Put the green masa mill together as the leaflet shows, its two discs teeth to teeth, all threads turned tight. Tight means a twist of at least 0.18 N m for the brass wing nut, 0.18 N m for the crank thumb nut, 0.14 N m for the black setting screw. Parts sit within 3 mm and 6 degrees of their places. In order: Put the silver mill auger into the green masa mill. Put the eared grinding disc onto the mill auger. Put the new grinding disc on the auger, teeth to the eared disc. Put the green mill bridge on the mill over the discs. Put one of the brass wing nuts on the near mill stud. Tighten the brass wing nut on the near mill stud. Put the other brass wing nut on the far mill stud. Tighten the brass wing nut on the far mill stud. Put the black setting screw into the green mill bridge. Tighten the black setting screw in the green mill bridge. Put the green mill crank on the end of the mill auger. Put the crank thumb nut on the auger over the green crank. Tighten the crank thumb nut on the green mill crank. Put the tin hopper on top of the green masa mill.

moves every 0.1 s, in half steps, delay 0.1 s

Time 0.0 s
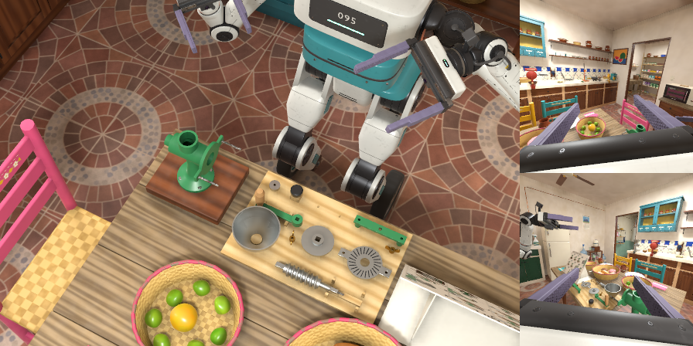C561 R471827524535507407407511466128e467895596 L550788453410507458457477587128e660838472

hold
B500500497
B501500488
B502500476
B502500463
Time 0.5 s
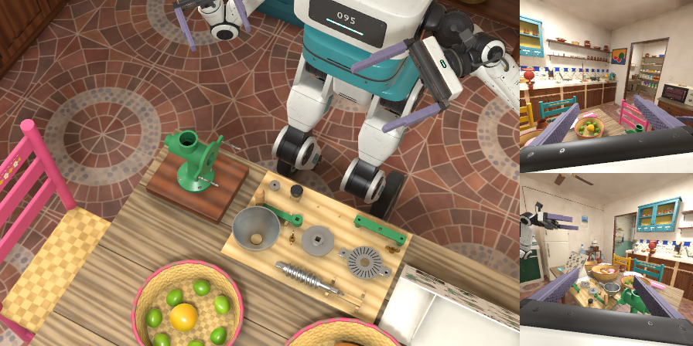C561 R470827526533507406406511468128e467895597 L547788453409507460459477588128e659838470

R498500502 L498500500 B503500453
L498500502 B503500444
B504500436
B504500430
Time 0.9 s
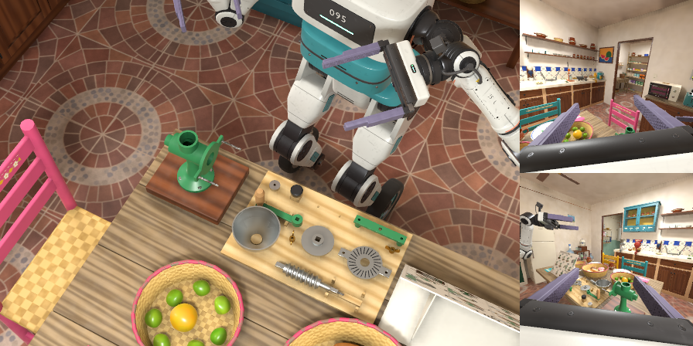C561 R463827540518507402402511483128e471895609 L528788456404507474473477594128e643838457

B505499426
L498500500 B505499424
B505500424
B504500426
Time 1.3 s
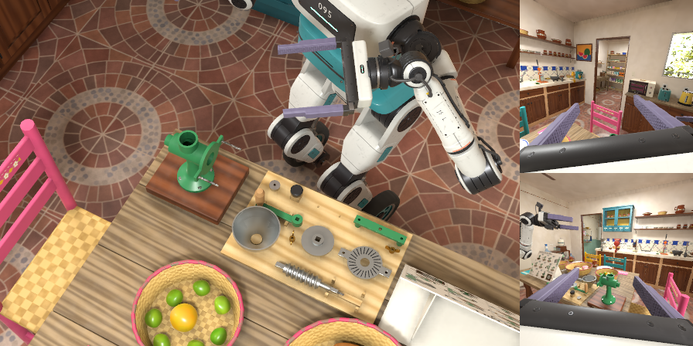C561 R457827562495507400401511505128e480895627 L501788465400507497495477597128e615838440

R502500500 B504500429
B504500435
B504500443
L502500498 B503499452
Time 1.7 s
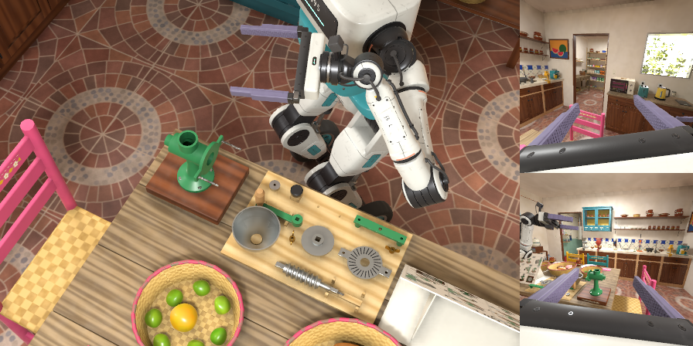C561 R457827583475507404404511526128e494895642 L480788479402507518516477596128e584838431

B502499462
B501500473
R500500498 B501500485
R500500496 L504500496 B504500495
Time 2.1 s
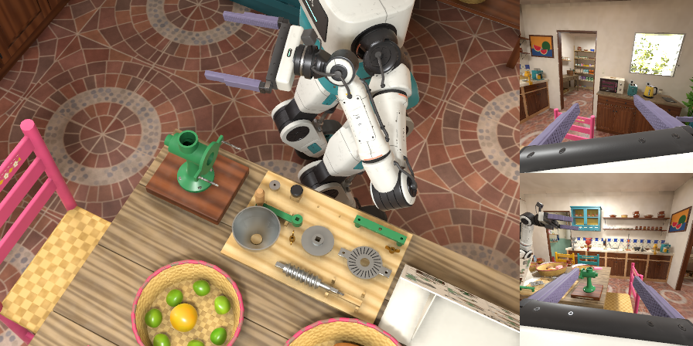C561 R459827593465507407407511536128e502895649 L470788488404507528526477594128e567838429

L502500498 B515500500
R498500498 B529500501
B537500500
L494502500 B533500500
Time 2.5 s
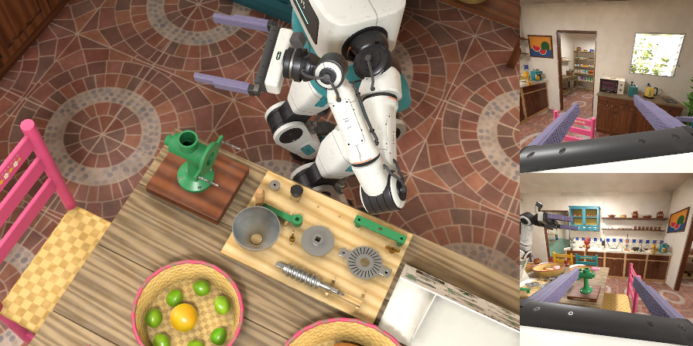C561 R451827590464507407407511536128e497895648 L463788485404507528526477594128e560838427

B519500500
B505500504
B499500514
B499500527
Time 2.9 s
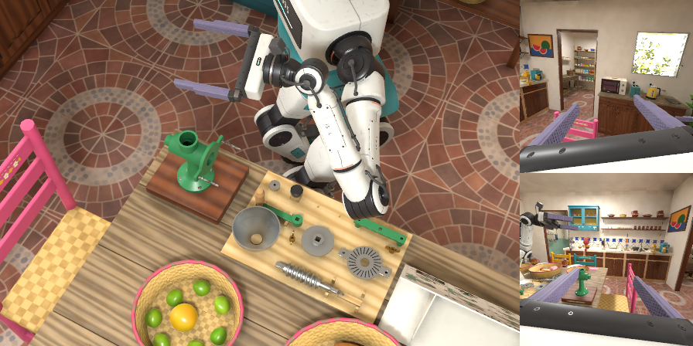C561 R443827587465507406407511535128e488895644 L456788482404507527525477594128e552838423

B501500539
R498500498 L500502498 B503501550
R500500498 L502500498 B504501559
B505500566
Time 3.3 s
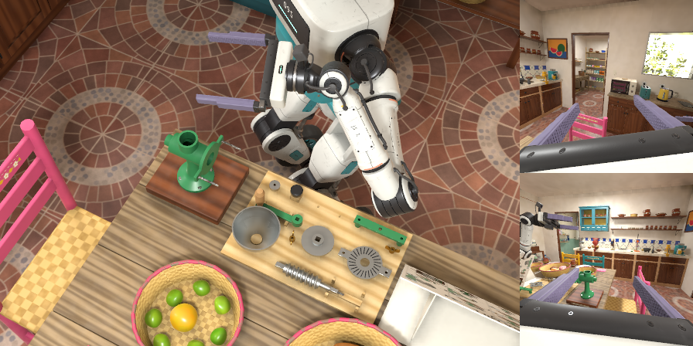C561 R440827573478507403403511523128e478895637 L467788470401507515513477597128e567838425

B505500572
L500500500 B505500575
B505500575
B504500573
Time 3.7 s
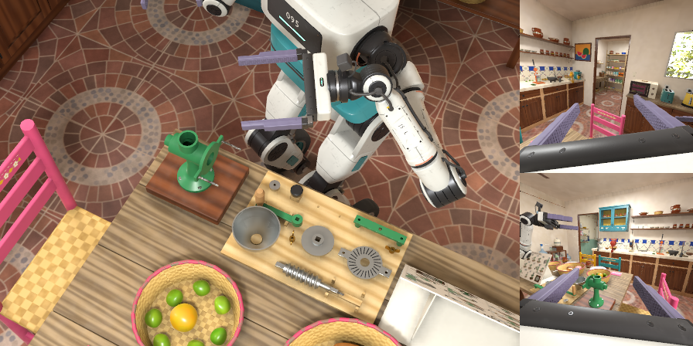C561 R439827549500507400401511501128e462895620 L487788454401507493491477597128e594839432

B504500569
B504500563
B504500555
B503501545
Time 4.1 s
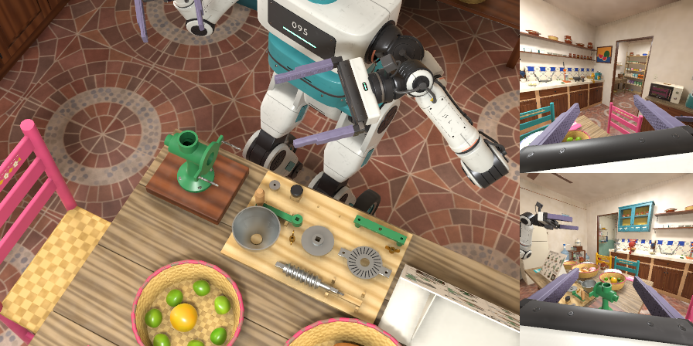C561 R442827526520507402403511481128e450895601 L509788444404507472472477593128e619839445

B502501534
B501500522
L498500502 B500500510
R498500504 L496500502
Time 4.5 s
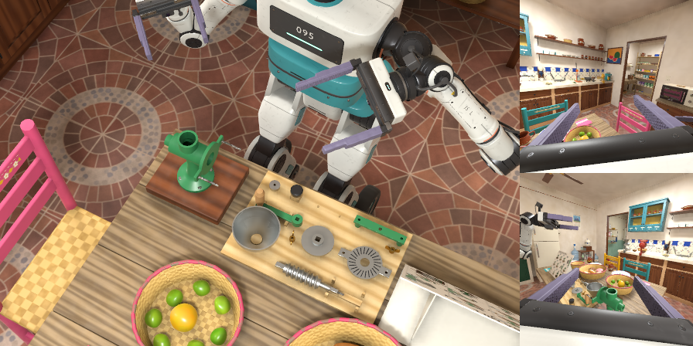C561 R445827517529507405405511472128e445895589 L519788441407507464463477590128e630839453

hold
hold
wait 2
L500496498500500502500
L500490492498498504500
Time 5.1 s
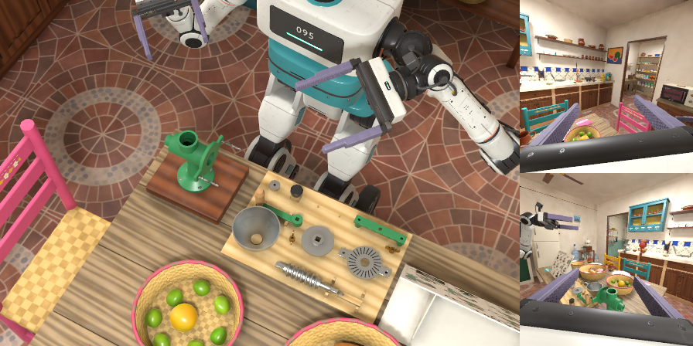C561 R445827517529507405405511472128e445895589 L519788441407507464463477590128e631838453

L499484486498496508500
L499476482497494512500e504498502
L499468478495494514500e504496502
L501462474493494518500
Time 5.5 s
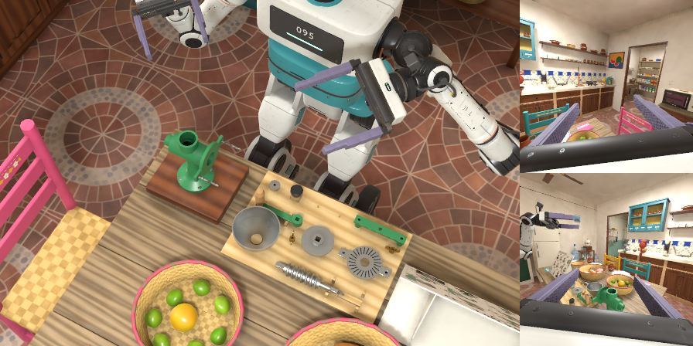C561 R445827517529507405405511472128e445895589 L519784438408501461462476589128e630839453

L503456472493492520500e502502500
L505450470491492522500e506498502
L507444472487492523500e500500500
L509444474485492525500e500506500
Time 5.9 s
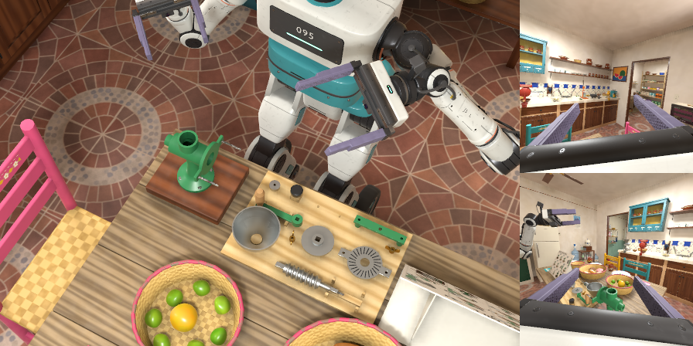C561 R445827517529507405405511472128e445895589 L519775432411486457461476589128e631838453

L509442480483494525500e500502500
L511442486479496525500e502502502
L510444494475498525500e502504502
L506450504471500521500e500504500
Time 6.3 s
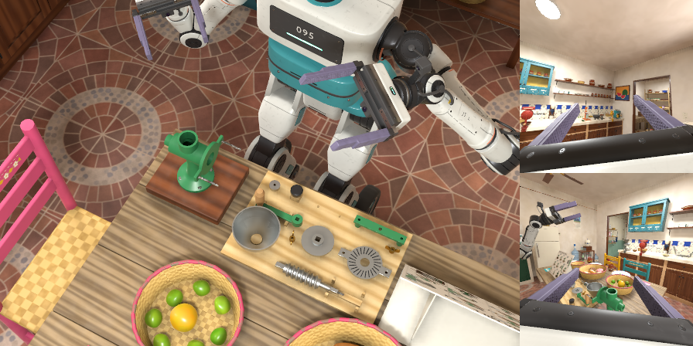C561 R445827517529507405405511472128e445895589 L521762428418464456461481590128e631839453

L501458514469502517500e496504498
L497468524467504515500e500502500
L490482534464508508500e498506500
L482498541462510502500e498506500
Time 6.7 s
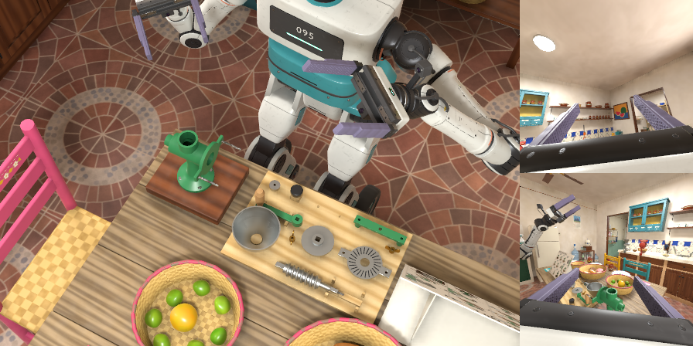C561 R445827517529507405405511472128e445895589 L522753431423444468464497593128e631839453

L472518545462510494500e500504500
L464540548461512486500e502502502
L456560548461512480500e498502500
L450584544463512472500e498502500
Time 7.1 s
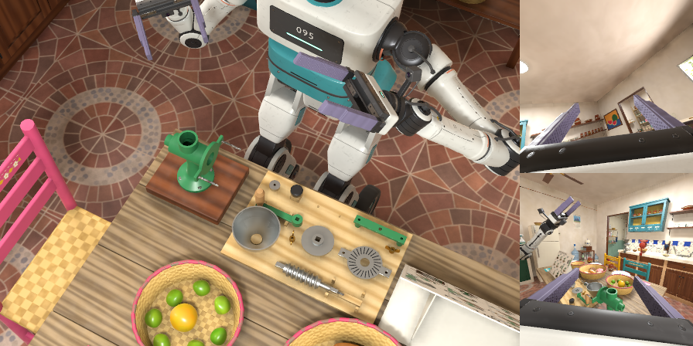C561 R445827517529507405405511472128e445895589 L516756441419442492472526593128e631840453

L446608536466512464500e504500502
L449630522468510457500e504500502
L455646512470506451500e504500502
L462662496474504445500e500500500
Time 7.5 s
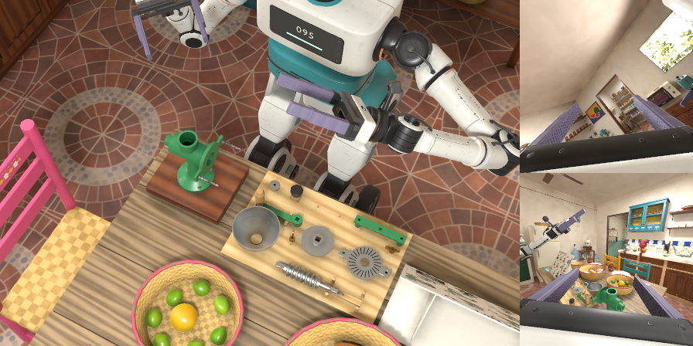C561 R445827517529507405405511472128e445895589 L504779448407465512491554584128e631841454

L475672481479500441500e500498500
L489678467481496439500e500498500
L506680454483490439500e502498502
L523676443485486439500e502500502
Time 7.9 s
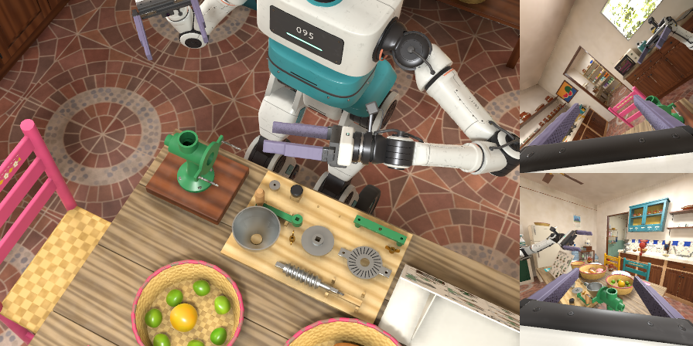C561 R445827517529507405405511472128e445895589 L499816445402509516518566573128e631841454

L539666434487482437500
L553654428489480439500e498498498
L567640427488478443500e498504500
L575626427488476445500e500504500
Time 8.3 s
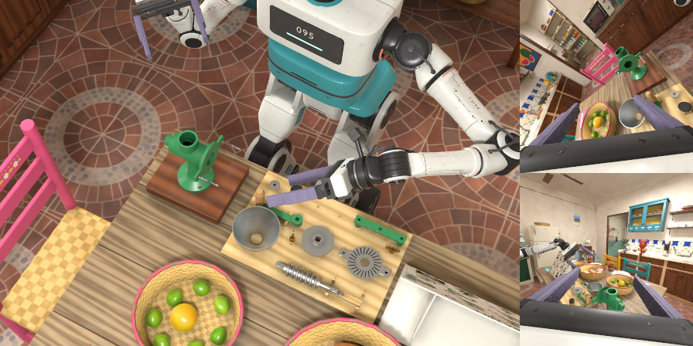C561 R445827517529507405405511472128e445895589 L507853431415552501538560571128e631841454

L581608428488474449500e500502500
L585588432490472454500e500504500
L585574438490472458500
L581560444490476464500
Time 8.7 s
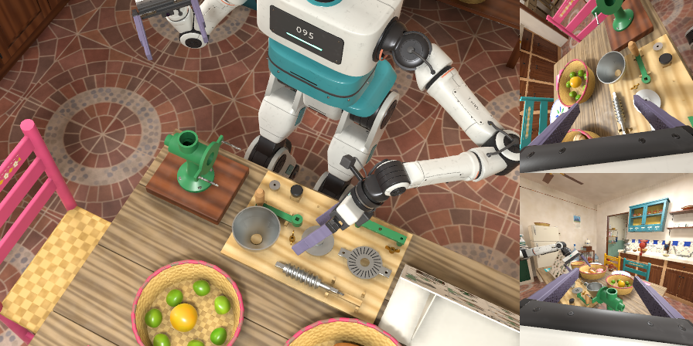C561 R445827517529507405405511472128e445895589 L524877415442579483544549575128e631842454

L574546451489478467500
L570534459491478472500
L560526467493482478500
L549520472493486482500
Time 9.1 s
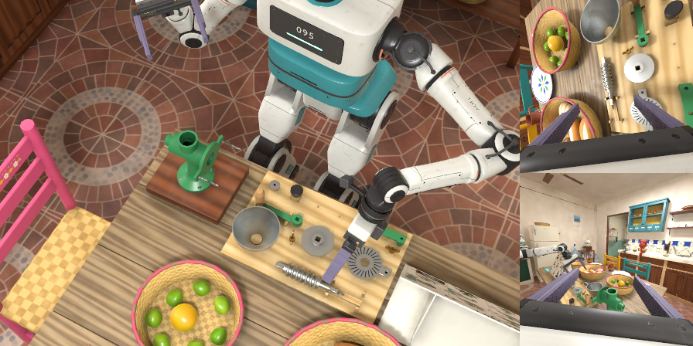C561 R445827517529507405405511472128e445895589 L541888405467589468542544579128e631842455

L539514480495488484500
L527508487496490490500
L514504493
L506502498498498498500
